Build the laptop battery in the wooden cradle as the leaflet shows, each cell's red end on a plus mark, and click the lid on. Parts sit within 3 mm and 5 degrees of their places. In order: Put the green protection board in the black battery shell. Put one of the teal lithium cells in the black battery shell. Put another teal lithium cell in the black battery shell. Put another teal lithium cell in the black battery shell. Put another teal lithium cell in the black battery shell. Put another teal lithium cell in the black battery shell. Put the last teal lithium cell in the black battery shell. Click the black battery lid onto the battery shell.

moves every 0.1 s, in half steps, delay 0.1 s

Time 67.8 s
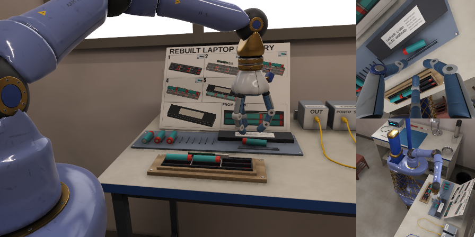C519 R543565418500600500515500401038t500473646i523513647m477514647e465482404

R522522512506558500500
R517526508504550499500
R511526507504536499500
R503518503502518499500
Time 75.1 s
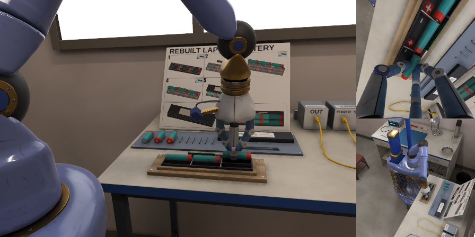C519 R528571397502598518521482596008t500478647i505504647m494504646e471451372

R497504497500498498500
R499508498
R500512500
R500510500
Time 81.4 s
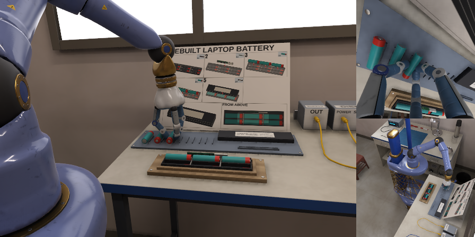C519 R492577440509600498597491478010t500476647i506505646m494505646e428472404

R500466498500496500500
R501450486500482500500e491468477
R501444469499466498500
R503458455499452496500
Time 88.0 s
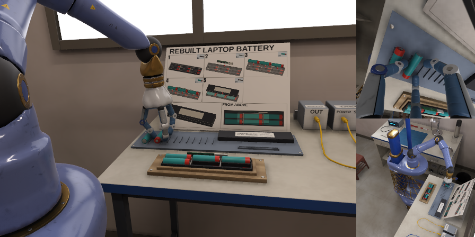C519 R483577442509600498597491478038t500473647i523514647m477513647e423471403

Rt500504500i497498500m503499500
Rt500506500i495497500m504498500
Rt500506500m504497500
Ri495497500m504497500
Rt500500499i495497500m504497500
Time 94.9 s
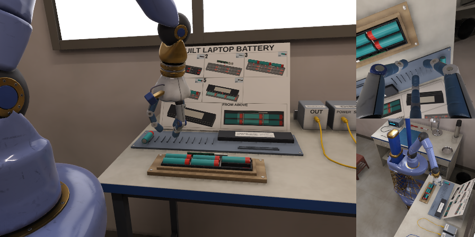C519 R489564421489598516447481582037t500473647i523513647m477513646e455444370

R450500560500440498500
R447502563500440498500e486520538
R447506565500440498500e487522542
R447518563500446498500
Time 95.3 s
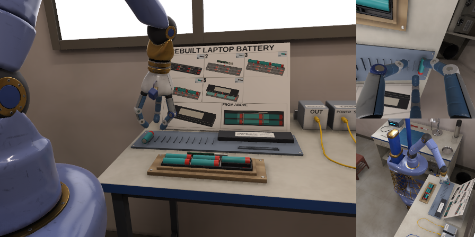C519 R477564434484598508415482549037t500473647i523513647m477513646e453448377

R454528554502456499500
R470532536502472499500
R488530516502486499500
R497518505502494500500
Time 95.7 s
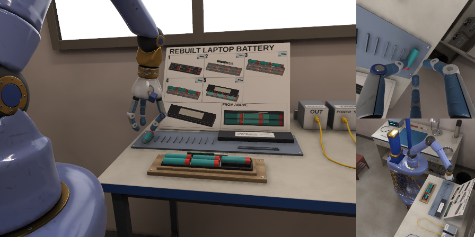C519 R469570444483599504404483522037t500473647i523513647m477513646e452454386

hold
hold
hold
hold
R501508494
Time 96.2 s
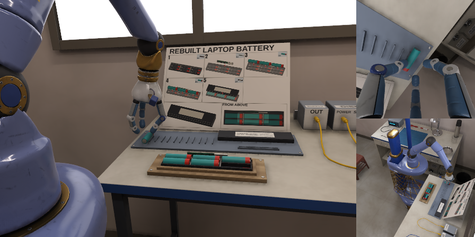C519 R469572445483598504404483521037t500473647i523513647m477513646e453455388

R502516492500502500500
R503522495
R502522499
R500514500
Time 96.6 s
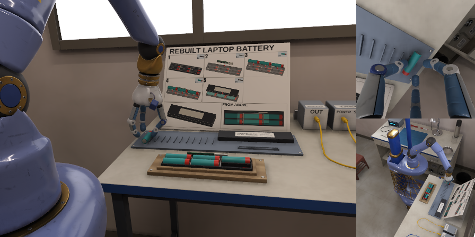C519 R469575443483598504404482522037t500473647i523513647m477513646e454456389

hold
hold
Rt500503500i498499500m502499500
Rt500505500i496498500m504498500
Rt500505500i496497500
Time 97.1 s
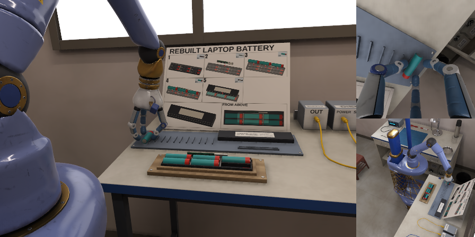C519 R469577443483598504404482522036t500474647i523513647m477513646e455457389

Rt500505500i496497500m504498500
Rt500505500i496497500m504498500
Rt500501500i495498500m504498500
Ri495498500m504498500
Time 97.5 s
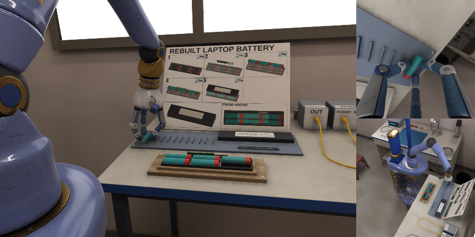C519 R469577443483598504404483522026t500478647i518510647m482511646e455457389

Ri495497500m504497500
Ri495497499m504497500
Ri495496499m504497500
Ri495496500m505497500
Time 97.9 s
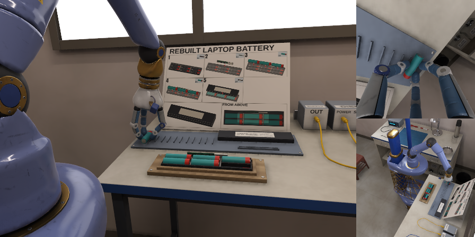C519 R469577443483598504404483522020t500477647i513508647m486508647e454457389

Ri495497500m505497500
Ri495496499m505496499
Ri494495499m506496499
Rm506496499
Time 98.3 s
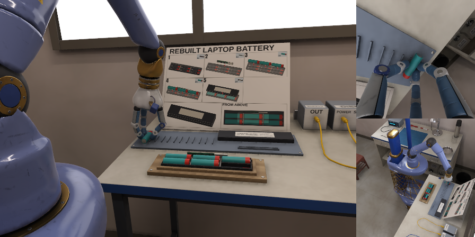C519 R469577443483598504404483522015t500476648i509507648m490507648e454457389

Rt500505498i497497498m503497498
Rt500509497i492494494m507494495
Rt500513495i487491491m512492491
Rt500514494i486490490m513491490
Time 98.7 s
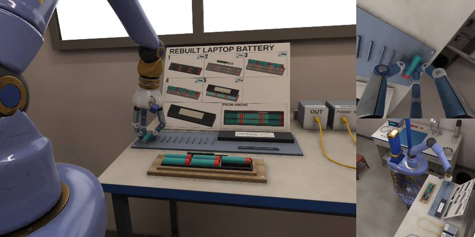C519 R469577443483598504404483522011t500476648i507505647m493505647e454457389

Rt500514494
hold
hold
R500484500
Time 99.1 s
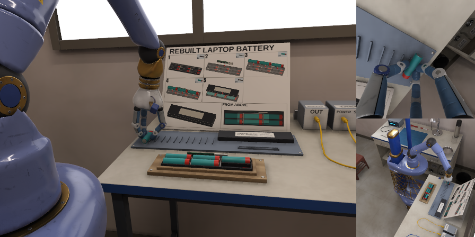C519 R469577443483598504404483522009t500477647i506505647m494505646e455457389

R502464499500502500500
R511450488500510500500
R525444475500520500500
R548456454500534502500
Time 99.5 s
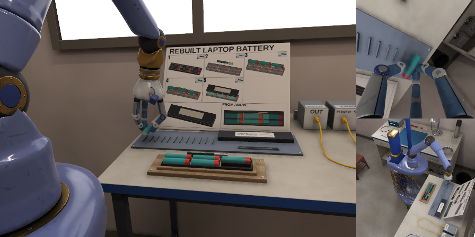C519 R471569442484598505405483527009t500477647i506505647m494505646e453453386

R569476437500546502500
R577492432500554502500
R577498432500558502500e513488472
R572500435500558502500e512492476
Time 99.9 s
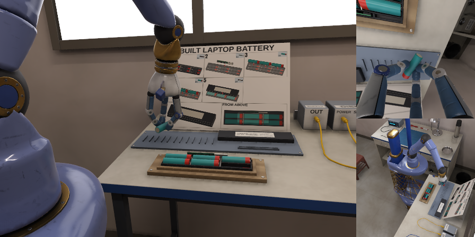C519 R486564429485598511422481559009t500477647i506505647m494505646e456447376

R569498437501558502500e514492477
R567498438501558502500
R567500438500560502500
R569500437500560500500
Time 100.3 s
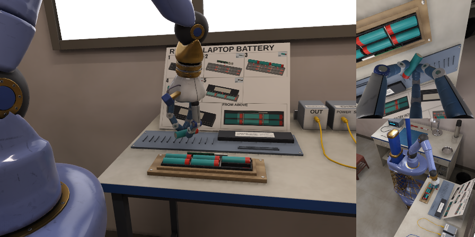C519 R502564415490598518456479587009t500477647i506505647m494505646e459446371

R571500437500558500500
R574502434502556500500
R574506434502552500500
R564514440500542500500
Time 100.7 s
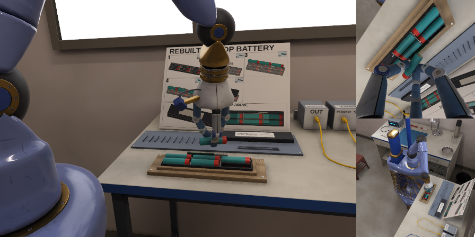C519 R518564401498598522498478598009t500477647i506505647m494505646e464445367

R551522453500532498500
R534528471500520498500
R516526485500510500500
R505516495
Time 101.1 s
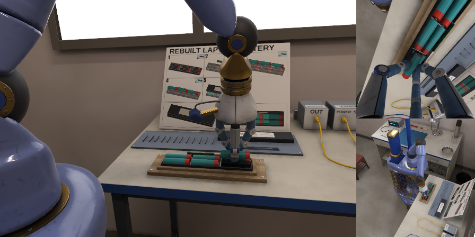C519 R528570392503597522519478596009t500477647i506505647m494505646e471448367

hold
hold
hold
R498504501499502498500
R496508501
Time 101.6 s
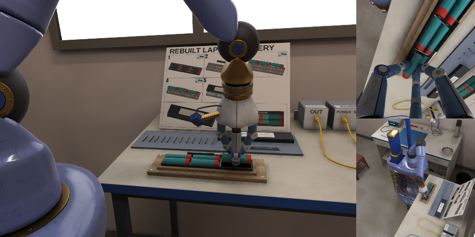C519 R528571391503597522520478595009t500477647i506505647m494505646e472449368

R496508499500500498500
R498506500
R500502500
hold
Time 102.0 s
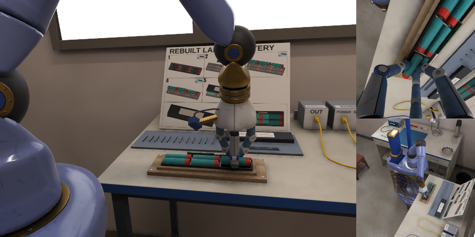C519 R528573391505597522520478595009t500477647i506505647m494505646e472449368

R500500500
hold
Ri488491491m511492492
R500500500t500503498i500498497m500499498
Rt500485500i523511502m477512502
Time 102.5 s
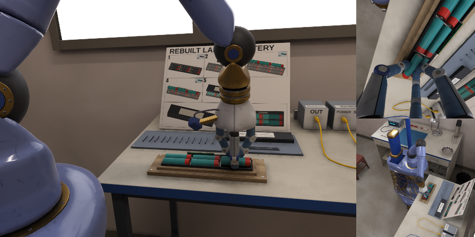C519 R528573392505597522520478595010t500477647i506505646m494505646e472450368

Rt500475500i534518502m468517502
R500498500t500473500i534519501m464520501
R500494502t500484499i532518498m471516498
R500488502i519511497m486508498
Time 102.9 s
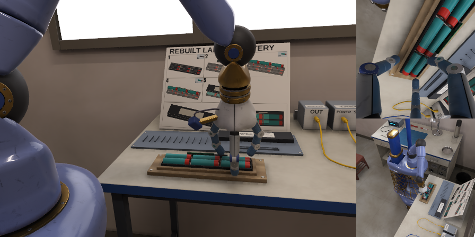C519 R528572391505597522520477595075t500451647i537522648m461523648e472449368

R501478504i506503499m496502499
R505470512i498499500m501499500
R518466535496500501500e484504523
R530470561493500502500e491520545
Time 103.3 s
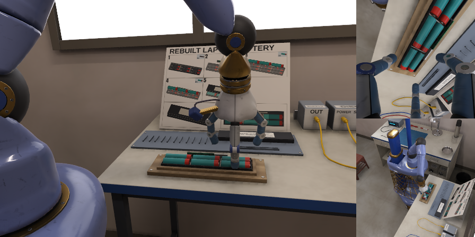C519 R529567394505598522520478595092t500447647i548527646m453527646e470448367

R537484581491500504500
R545492594489500503500m501500500
R547496600487500501500
R547500600487500501500
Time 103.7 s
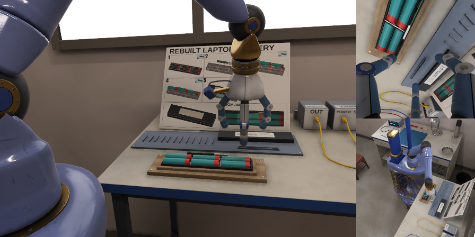C519 R538563412502599513521487597090t500447647i546527646m454527646e471456380

R547504600487500503500
R548510596489500501500
R540524580492500500500
R530536561496500501500
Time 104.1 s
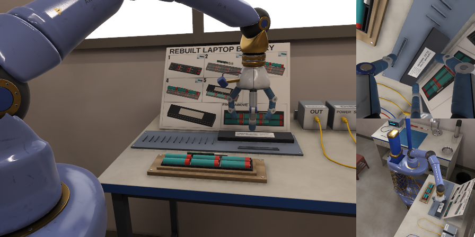C519 R548565433501600502521498598090t500447647i546527646m454527646e479475393

R520540536498500500500
R508534516500500500500
R503518505
hold
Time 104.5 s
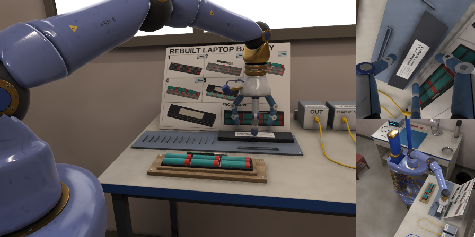C519 R551573440500600499521501598090t500447647i546527646m454527646e485490397

hold
hold
R500510498
R502522499
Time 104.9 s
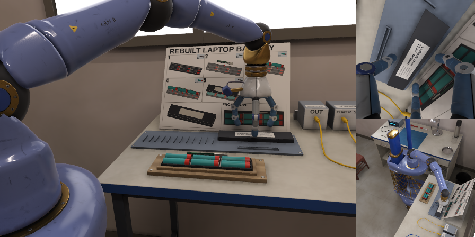C519 R551573440500600500521500598090t500447647i546527646m454527646e486490397

R502526500
R500522500
R500512500
hold
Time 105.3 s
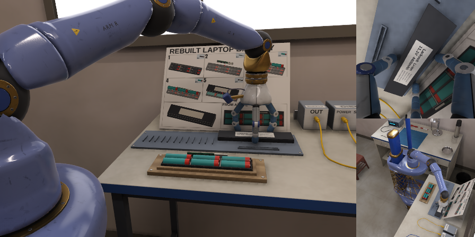C519 R551578440500600500521500598090t500447647i546527646m454527646e486492397

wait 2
Rt500505500i495497500m505497500
Rt500511500i490494500m510494500
Rt500512500i489494500m511494500
Rt500511500i490494500m510494500
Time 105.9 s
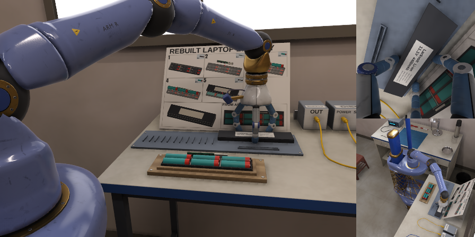C519 R551578440500600500521500598076t500454647i540523646m460523646e486493397

Rt500510498i488492498m512492498
Rt500523493i475483491m525483491
Rt500533488i465478482m535477482
Ri470477484m528479485
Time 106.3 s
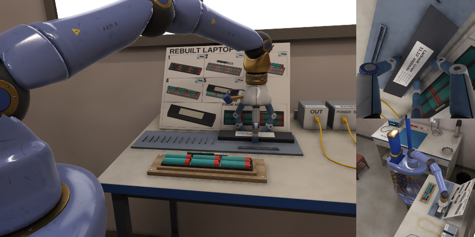C519 R551578440500600500521500598058t500456646i527521644m474521645e486493397

Rt500539486i481477489m519477488
Rt500535489i487481492m513481492
Rt500532490i490483494m510483494
Rt500528493i493485496m507485496
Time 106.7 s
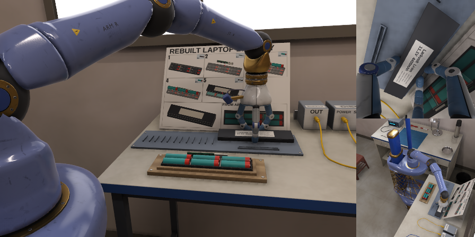C519 R551578440500600500521500598047t500456647i515520641m485520641e486493397

Rt500526494i496486497m504486497
R500490500t500523495i498488498m502488498
R498474500t500521495i500489498m501488498e491490502
R493454494t500520496i500489499m500489499
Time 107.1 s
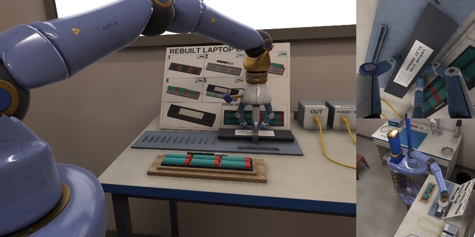C519 R551577440500600500521500598048t500455647i516520642m484521642e486492397

R485438486i501489499
R468440469
R441460448i500490499
R422480431
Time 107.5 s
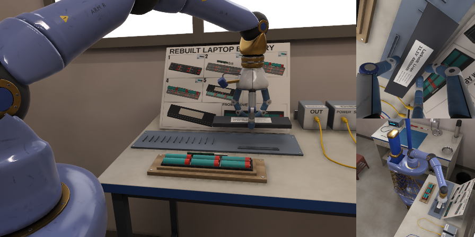C519 R546565435500600501521499598049t500455647i517520643m484521643e480481396

R415492425
R415500425t500519496m500490498e437428472
R415502425497500503500m500490499e442438467
R422506431e455450466
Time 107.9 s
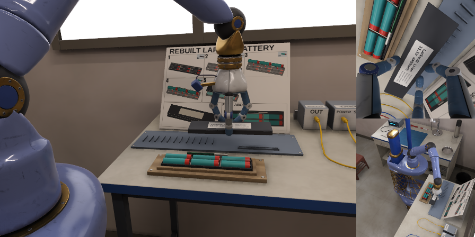C519 R528564419500600501521499598049t500455647i517521643m484521642e465461389

R432514440i499490498
R451522455
R471528474
R486522488
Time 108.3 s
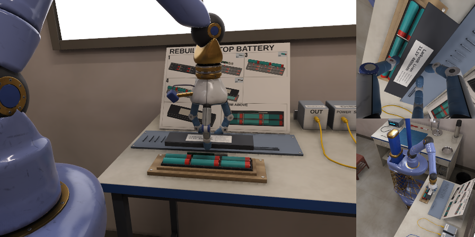C519 R514567407500600501521500598049t500455647i516520642m483521643e457452383

hold
Rm501490498
hold
hold
R498506485496502501500
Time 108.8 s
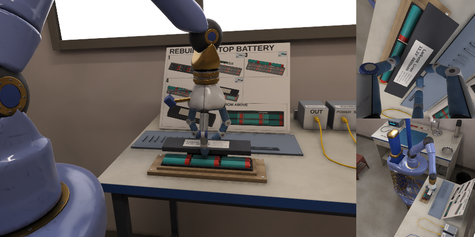C519 R513569406499600500521500598049t500455647i517520642m484521642e458453383

R495514470490502500500t500520496i498490498m502490498
R497514470490502500500
R497510479492500500500
R499510489496500501500
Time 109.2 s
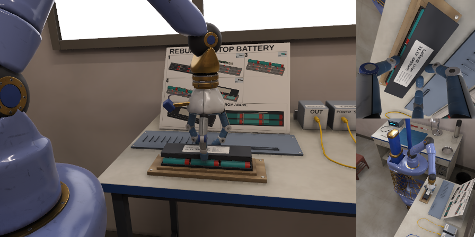C519 R513572401499600495522505597049t500455647i516520642m484521642e457453384

R499510498
R500510500
R500510500
hold
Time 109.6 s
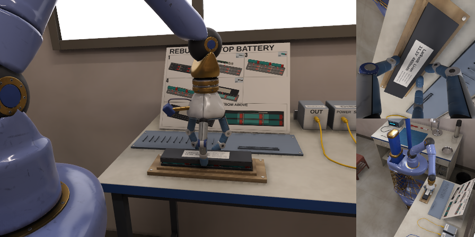C519 R513574400499600493522507597049t500455647i516520642m484521642e458455385

Ri497491498
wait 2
R500510500
R500518500
R500522500
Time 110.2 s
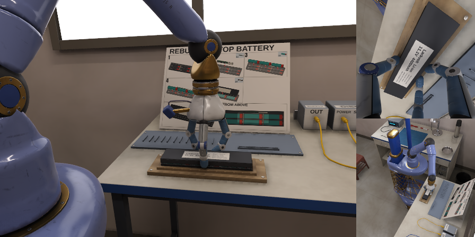C519 R513575400499600493522507597048t500455647i516520642m484521642e459455386

R500528500t500521496i501489500m499489500
R500526500m500489500
R500518500500500500500t500522495i501489500
Rt500524494i499488499m501488499
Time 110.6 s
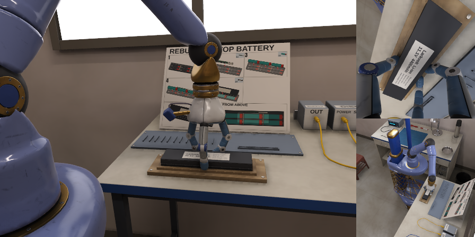C519 R513576400499600492522508597048t500455647i515520641m485520641e459456387

Rm502488499
Rt500525494
Ri498488499m503487499
Rt500526494i497488499
R500510498
R500502498
R500498500
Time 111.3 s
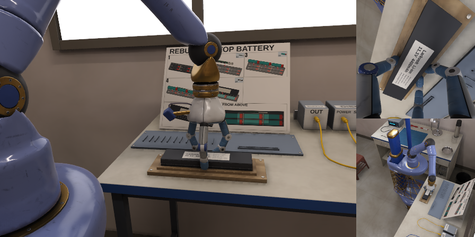C519 R513576400499600492522508597047t500455647i515520641m485520641e459456386

R500494500t500524495i499488498m502488498
Rt500522495i500489498m500489498
Rt500519496i504491500m496491500
R500500500t500516497i506493501m494492501
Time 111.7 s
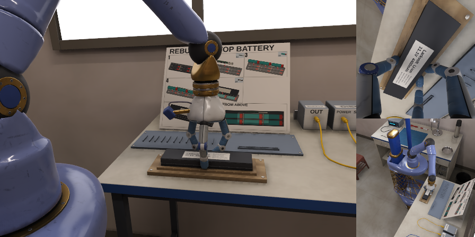C519 R513576400499600492522508597048t500455647i516520642m485520642e459455386

R500504500t500517497i504492500m496491500
R500506500t500519496i501490499m499490499
Rt500521496i500490499m500489499
Rt500522495i499489498m501489498
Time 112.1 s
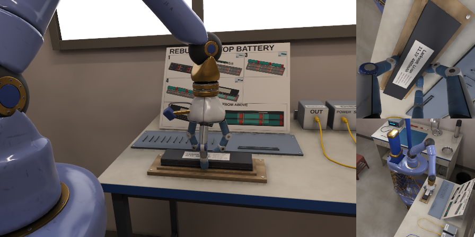C519 R513576400499600493522507597048t500455647i516520642m484520642e459456386

Ri499489499
hold
Rm501489499
Rt500517497i499492499m501492499
R500506500t500506500i500497500m500497500
Rt500499500i501500500m499500500
Rt500499500i502501500m499501500
Rt500499499m498501500
R499502498t500499500i503501501m497501501
R499500498t500495500i510503503m490503503
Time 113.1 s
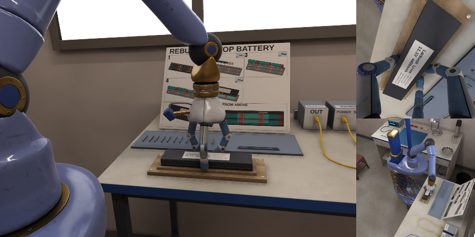C519 R513576400499600492522508597051t500452647i516521641m484521641e459456386

R498498500t500489500i525510504m475510504
R500496500t500486500i536515504m464515504
R500488500t500485500i542517500m458517500
R500474500t500485500i536511498m465510498e485492494
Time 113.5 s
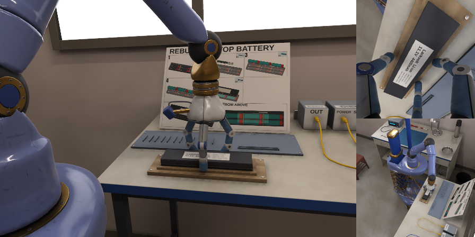C519 R513575400499600493522507597096t500439647i543532646m457532646e459455386

R498448493t500483499i517504499m483503499
R497430489t500489500i508502501m492502501
R495420478t500493500i504502502m496503502
R493418471t500496500
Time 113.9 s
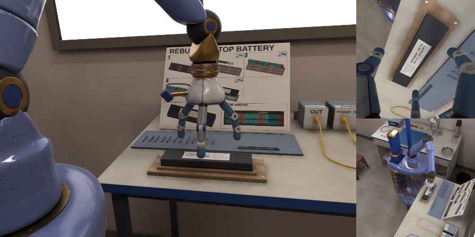C519 R512563398499600493522507597142t500420647i569540645m430540645e454450381

R493432471t500498500
R496452476i499500501
R497476487m501499500
hold
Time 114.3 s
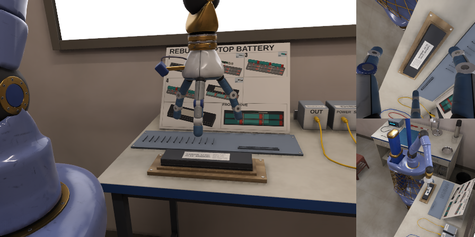C519 R511549393499600493523507597142t500418647i571541646m429541646e449443369

R500500500
hold
hold
hold
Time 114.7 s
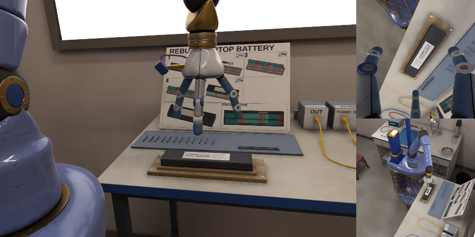C519 R511549392499600492522508597142t500418647i571541647m430541646e449442369

hold
hold
hold
hold
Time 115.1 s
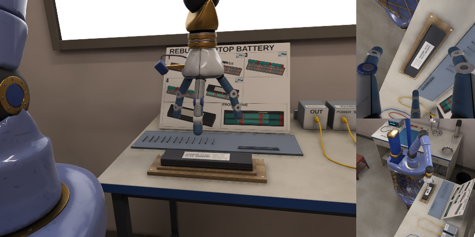C519 R511549392499600492522508597142t500418647i571541647m430541646e449442369

hold
